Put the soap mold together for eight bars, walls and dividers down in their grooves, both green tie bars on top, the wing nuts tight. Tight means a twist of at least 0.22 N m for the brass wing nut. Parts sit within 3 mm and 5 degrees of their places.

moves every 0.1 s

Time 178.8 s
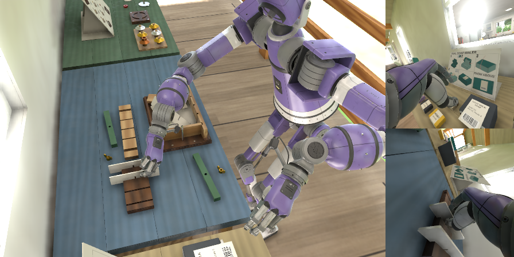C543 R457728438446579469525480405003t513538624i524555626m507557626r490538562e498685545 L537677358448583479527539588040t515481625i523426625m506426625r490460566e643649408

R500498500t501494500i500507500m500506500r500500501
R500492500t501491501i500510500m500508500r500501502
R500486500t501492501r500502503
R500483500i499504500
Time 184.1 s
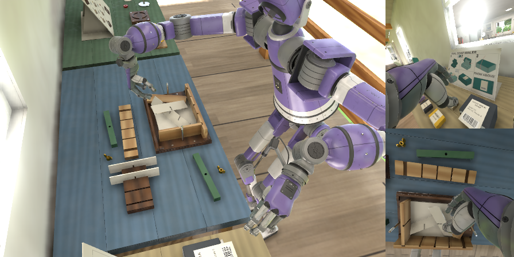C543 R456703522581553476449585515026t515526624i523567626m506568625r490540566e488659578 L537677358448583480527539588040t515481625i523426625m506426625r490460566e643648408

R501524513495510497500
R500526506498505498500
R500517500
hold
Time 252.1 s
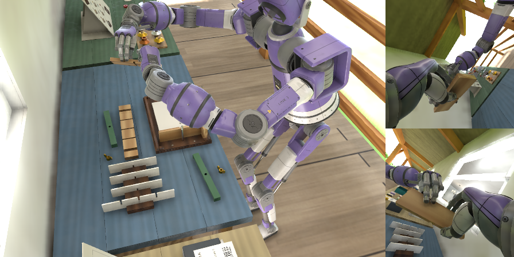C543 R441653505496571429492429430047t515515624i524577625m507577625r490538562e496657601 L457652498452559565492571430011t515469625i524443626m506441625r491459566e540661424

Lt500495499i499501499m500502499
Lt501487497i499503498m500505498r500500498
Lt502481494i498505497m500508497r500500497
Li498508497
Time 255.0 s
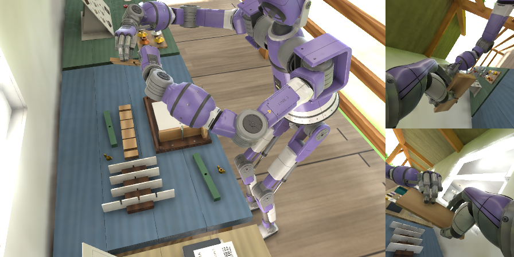C543 R441653505496571429492429430049t515513624i524577625m507577626r490537562e496658601 L457652498452559565492571430007t515466624i523444625m507443625r490460560e540661424

Rt500499500i500502500m500502500r500501499
Rt500499500i500503500m500503500
Rt500498500i500503500m500503500
Rt500493500i500508500m500508500r500501502
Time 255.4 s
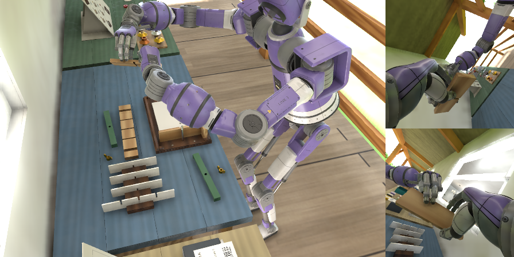C543 R441653505496571429492429430054t515511624i524580625m507580626r490538561e496657601 L457652498452559565493571430007t515466624i523444625m507444625r490460560e540661424

Rt500489500i500512500m500512500r500501503
Ri500511500m499511500r500502504
hold
hold
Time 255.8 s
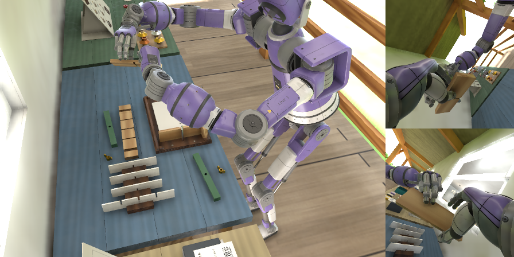C543 R441653505496571429492429430077t515501624i524592625m506592626r490540565e496657601 L457652498452559565493571430007t515466624i523444625m507444625r490460560e540661424

hold
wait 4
R501496504
R501489511
R501482518 L500500500
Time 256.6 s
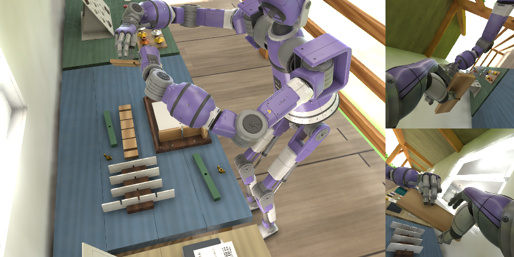C543 R441652506496571429492429430078t515500624i524593625m506593626r490540566e496657602 L457652498452559565493571430007t515466624i523444625m507444625r490460560e540661424

R501479521
R502478522
R502480520
R501486515
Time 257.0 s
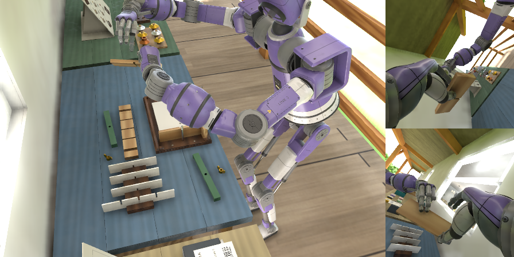C543 R442643515496571429492429430078t515500624i524593625m506593626r490540566e498653606 L457652498452559565493571430007t515466624i523444625m507444625r490460560e540661424

R500493507
hold
R500500499
hold
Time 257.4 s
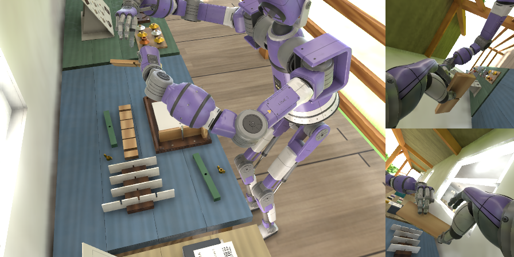C543 R442641517496571429492429430078t515500624i524593625m506593626r490540566e498653606 L457652498452559565493571430007t515466624i523444625m507444625r490460560e540661424

Le499504502
Le498510506
Le498515509
Le497516511
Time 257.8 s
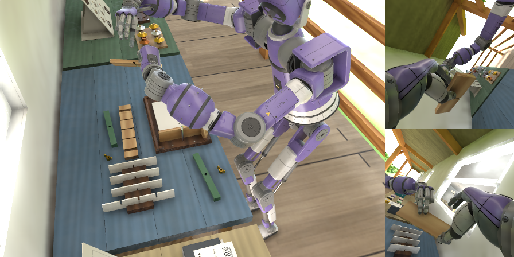C543 R442641517496571429492429430078t515500624i524593625m506593626r490540566e498653606 L457652498452559565493571430007t515466624i523444625m507444625r490460560e540665426

R500499506501501501500 L502503504498499500500e498514509
R500495516504503503500 L506507514494497501500e501509503
R501490529507505506500 L512512525490495502500
R502487540511507508500 L517518535486494502500
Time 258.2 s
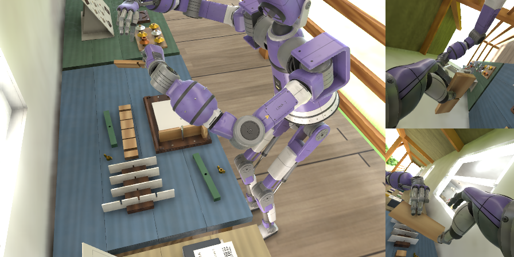C543 R441638526488575435493434425078t515500624i524593625m506593626r490540566e501650610 L460656505448565556495563423007t515466624i523444625m507444625r490460560e540669427

R502487547513508509500e520481524 L519523540484492501500
R501488550514509509500 L520528543483492501500
R500491549514509508500 L520531542483492501500
R500493549515510508500 L519534543483492500500
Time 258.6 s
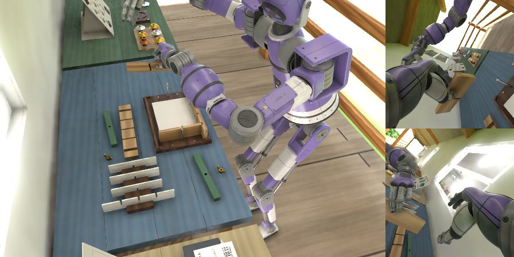C543 R441634547471584454490449415078t515500624i524593625m506593626r490540566e509644619 L468669522443575532505542410007t515466624i523444625m507444625r490460560e538660426

R500496549515510507500 L518536542483492499500
R501498549516509507500 L518537541483492499500
R500500548516509506500 L517537538484492499500
R500502547516509506500 L515538536486493499500
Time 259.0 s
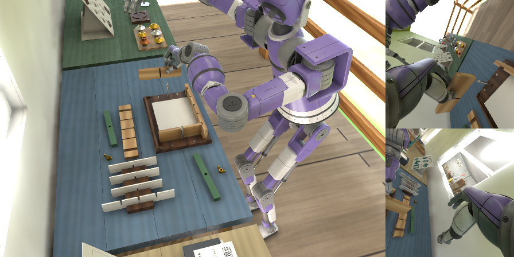C543 R440634566458587475483465408078t515500624i524593625m506593626r490540566e516641625 L474683536442581510515522404007t515466624i523444625m507444625r490460560e530659439

R500504548516509505500 L515541535486493498500
R500507548516510504500 L514542532487494498500
R499509548516510504500 L511540525490495499500
R499511547516509504500 L506535514494497500500
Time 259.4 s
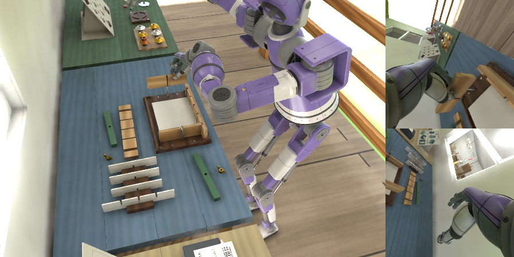C543 R439637590449586504470487405078t515500624i524593625m506593626r490540566e522641629 L479702549444582489524503403007t515466624i523444625m507444625r490460560e525665456

R499519543515508503500 L503526506
R500531531511506502500 L500513501
R500539519507504501500
R500541511504502500500
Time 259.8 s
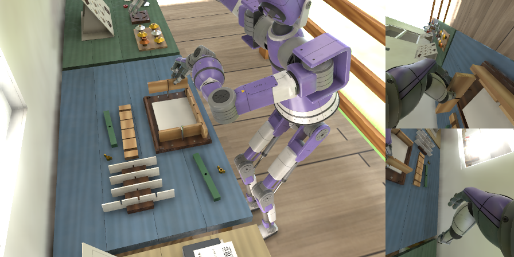C543 R439650602448583521463500407078t515500624i524593625m506593626r490540566e531641634 L480707550444582488525502403007t515466624i523444625m507444625r490460560e526669459

R500542506502501500500
R500539502501501500500e515502506
R500536501e511503504
R500534500e509502503
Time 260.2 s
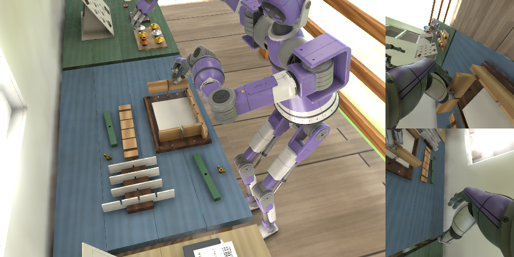C543 R438666604448583522462501408078t515500624i524593625m506593626r490540566e538642637 L480707550444582488525503403007t515466624i523444625m507444625r490460560e526669459

R500534501
R500530500
R500522500
hold
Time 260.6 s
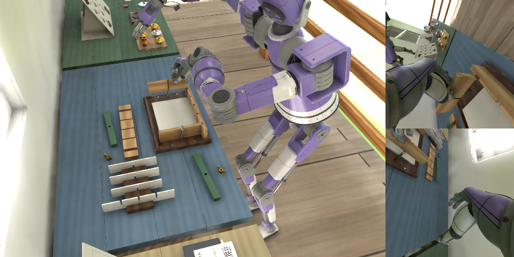C543 R438677604449583522462501408078t515500624i524593625m506593626r490540566e540642637 L480707550444582488525503403007t515466624i523444625m507444625r490460560e526669459

hold
R500500500
hold
L501502500
L501505500499499500500
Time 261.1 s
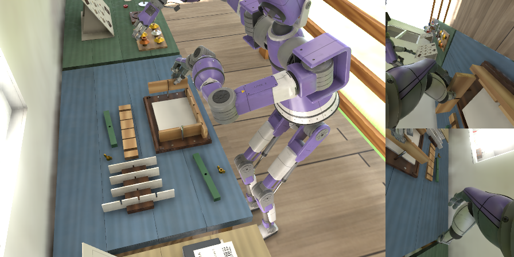C543 R438678604449583522462501408078t515500624i524593625m506593626r490540566e540642637 L480707550444582488525502403007t515466624i523444625m507444625r490460560e526669459

L501508500
L500510500
L500514499500500501500
L500517499
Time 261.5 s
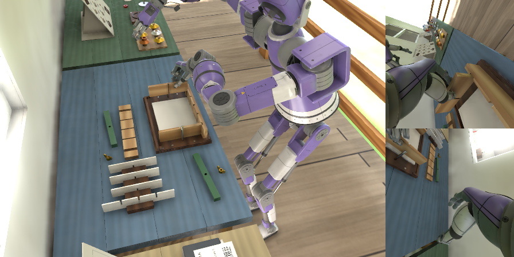C543 R438678604449583522462501408078t515500624i524593625m506593626r490540566e540642637 L480711550444582487526502403007t515466624i523444625m507444625r490460560e526671459

L501518500e507518501
L500517500e508520502
L500514500e506515501
hold
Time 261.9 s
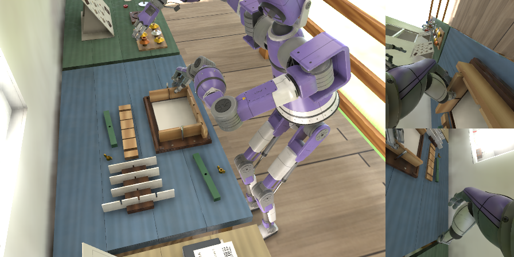C543 R438678604449583522462501408078t515500624i524593625m506593626r490540566e540642637 L480719550444582487525502403007t515466624i523444625m507444625r490460560e529678460

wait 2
L500500500
hold
L500502500
L500503501
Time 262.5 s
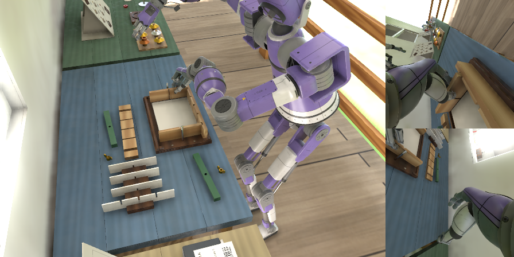C543 R438678604449583522462501408078t515500624i524593625m506593626r490540566e540642637 L480719550444582487525502403007t515466624i523444625m507444625r490460560e529679460

L500505501
L500505501
L500505500
L500505500
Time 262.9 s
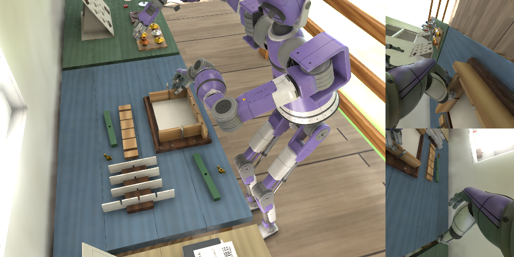C543 R438678604449583522462501408078t515500624i524593625m506593626r490540566e540642637 L480721550444582487525502403007t515466624i523444625m507444625r490460560e530680460

hold
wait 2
L500502499
L500502499500499500500
hold
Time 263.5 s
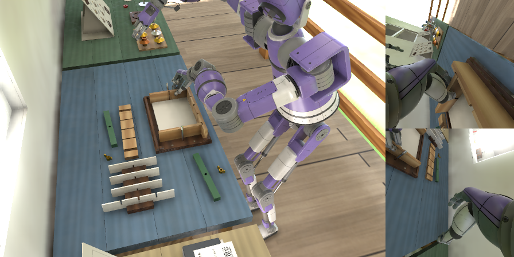C543 R438678604449583522462501408078t515500624i524593625m506593626r490540566e540642637 L480722550444582487526502403007t515466624i523444625m507444625r490460560e530680460

hold
L500501499500500500500
L500500499
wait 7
Lt501492498i499504499m500504499r500501501
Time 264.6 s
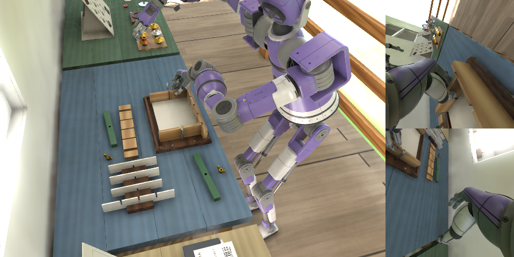C543 R438678604449583522462501408078t515500624i524593625m506593626r490540566e540642637 L480722550444582487526502403007t515466624i523444625m507444625r490460560e530680460

Lt499500500i500501500m500501500r500501500
Lt500501500i500499500m500499500r500499500
L499500500t500501500i500498500m500498500r500499499
Lt500502500i500498500m500498500
Lt500502500i500497500m500497500
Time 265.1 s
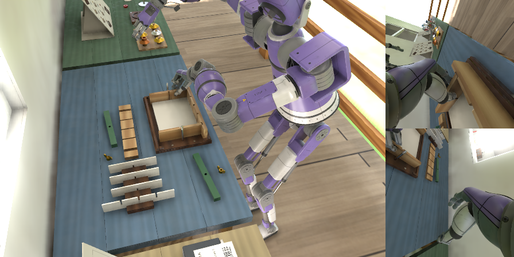C543 R438678604449583522462501408078t515500624i524593625m506593626r490540566e540642637 L480722550444582487526502404012t515468624i523442626m507441626r490460559e530680460

Lt500508500i500491500m500491500r500500503
Li500490500m500490500r500500505
Lr500500505
hold
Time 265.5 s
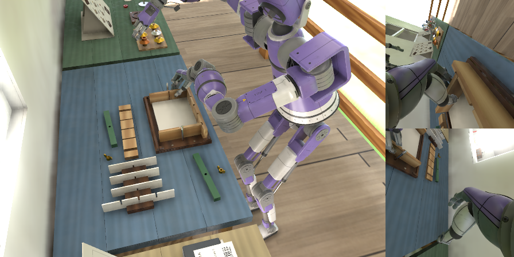C543 R438678604449583522462501408078t515500624i524593625m506593626r490540566e540642637 L480722550444582487526502404029t515475624i524432626m507432626r490460564e530680460

Lr500500502
hold
Lm499500500
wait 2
L500499500
L500495500
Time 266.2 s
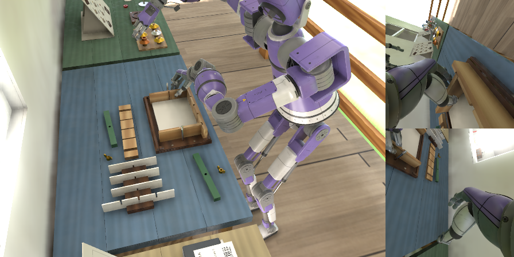C543 R438678604449583522462501408078t515500624i524593625m506593626r490540566e540642637 L480722550444582487526502403030t515476624i524431626m506431626r490460566e530680460

L500488500
L500483500
L500480500
L500485500
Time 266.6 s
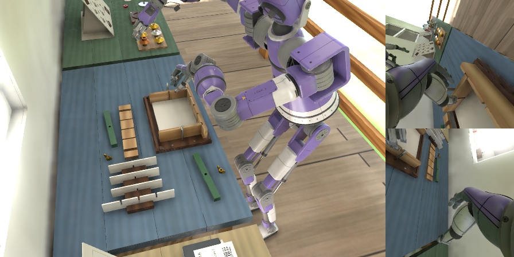C543 R438678604449583522462501408078t515500624i524593625m506593626r490540566e540642637 L480714550444582487526502403030t515476624i524431626m506431626r490460566e529677460

L500493500
hold
hold
L501490495t500501500i500499500m500499500
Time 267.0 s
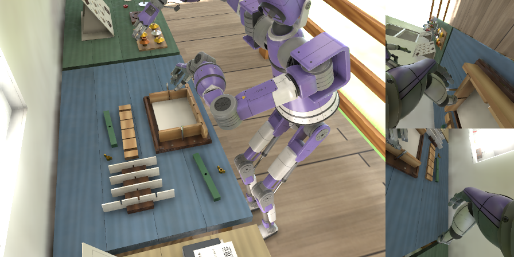C543 R438678604449583522462501408078t515500624i524593625m506593626r490540566e540642637 L480713549444582487526502403030t515476624i524431626m506431626r490460566e528676460

L503481487
L507480472
L511486458500500499500e508490459
L513490450e513490452
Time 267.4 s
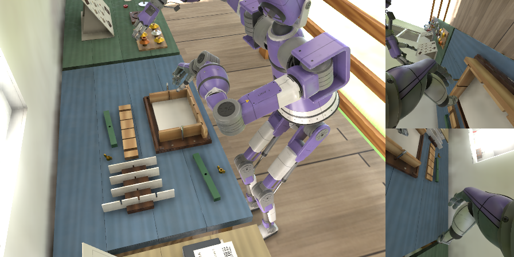C543 R438678604448583522462501408078t515500624i524593625m506593626r490540566e540642637 L483706537444582487526502403032t514477624i524430626m506430626r490460566e530673449

L514492448500499498500
L514495447
L513498448
L513503447499500498500
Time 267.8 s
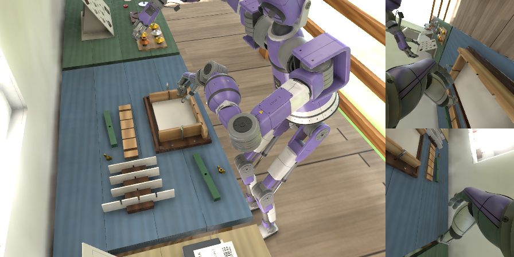C543 R438678604449583522462501408078t515500624i524593625m506593626r490540566e540642637 L490704515445583487527502404032t514477624i524430626m506430626r490460566e539670429

L513507448
L513509449e539491459
L513511451500499499500
L510513462
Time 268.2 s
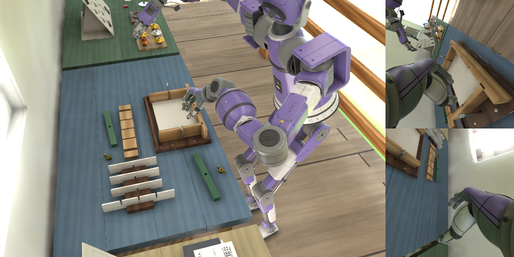C543 R438678604448583522462501408078t515500624i524593625m506593626r490540566e540641637 L495708494447583486527502404032t514477624i524430626m506430626r490460566e556667412

L507516475500500498500
R500500500 L503511488
hold
hold
hold
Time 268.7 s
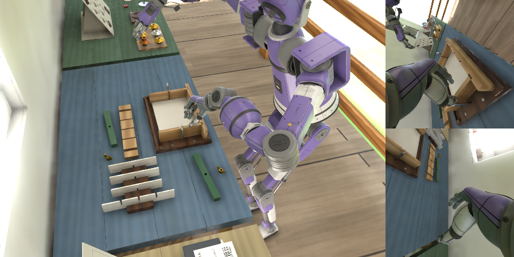C543 R438678604449583522462501408078t515500624i524593625m506593626r490540566e540641637 L497712490448584486527501404032t514477624i524430626m506430626r490460566e562667408

L498508500499500500500
L496515500
L495518499499499500500
L495517499
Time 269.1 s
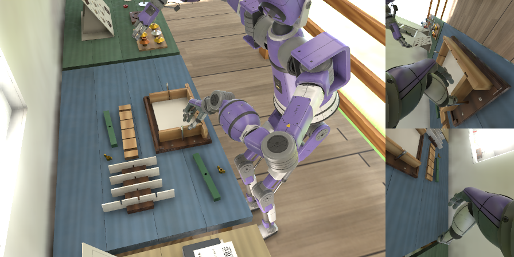C543 R438678604449583522462501408078t515500624i524593625m506593626r490540566e540641637 L495717490448584485527500404032t514477624i524430626m506430626r490460566e562670409

L495516499
L496513499
L498508499
hold
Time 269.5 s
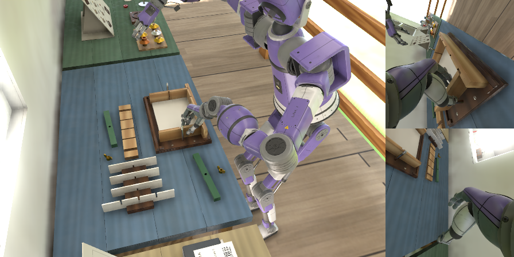C543 R438678604449583522462501408078t515500624i524593625m506593626r490540566e540641637 L494722489448584485528500404032t514477624i524430626m506430626r490460566e562673410

hold
L500500500
Lt501496500i500504500m500504500
Lt501494500i500506500m500506500
Li500506500
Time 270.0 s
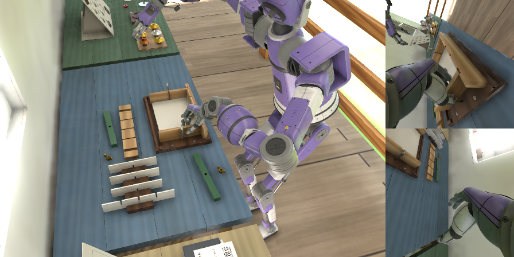C543 R438678604449583522462501408078t515500624i524593625m506593626r490540566e540641637 L494722489448584485528500404026t515474624i524433626m506433626r490460566e562673410

Lt500495500i500506500m500506500
Lt500496500i500506500m500506500
Lt500496500i500506500m500506500
Lt500496500i500506500m500506500
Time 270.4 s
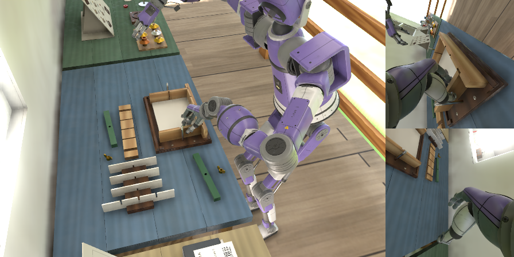C543 R438678604449583522462501408078t515500624i524593625m506593626r490540566e540641637 L494722489448584485528500404012t515468624i524441626m506441626r490460566e562673410

Lt500495500i500507499m500506499
Lt500497500i500502499m500506499
Lt500496499i499503499m500502499
Lt500490497i499505498m500503498r500500498
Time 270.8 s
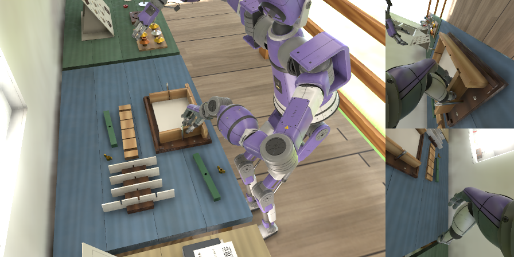C543 R439678604449583522462501408078t515500624i524593625m506593626r490540566e540641637 L494722489448584485528500404009t515467625i524443626m506444626r490460566e562673410

Lt501485494i498508497m500506496r500500497
Lt501485494
Lt501485495i498509497m499508497r500500497
Lm499507497r500500497
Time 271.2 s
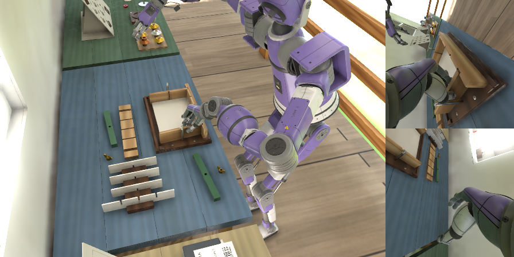C543 R438678604449583522462501408078t515500624i524593625m506593626r490540566e540641637 L494722489448584485528500404007t515466624i524444626m506444625r490460562e562673410

hold
Lr500499497
hold
hold
Lr500499498
hold
hold
Lr500499499
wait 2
Lr500501502
hold
Lr500501502
